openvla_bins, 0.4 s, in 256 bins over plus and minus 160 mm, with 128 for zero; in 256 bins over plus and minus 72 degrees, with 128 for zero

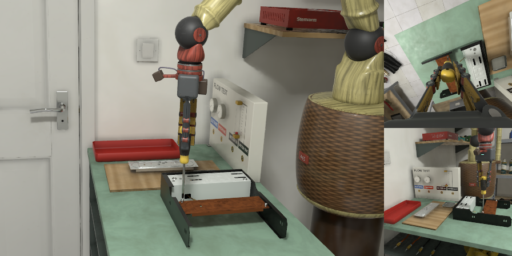R -16 31 1282, -6 96 28, 6 -28 96, 31. Camera 620, 5 -96 -27

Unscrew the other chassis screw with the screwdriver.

128 128 128 124 213 153 42
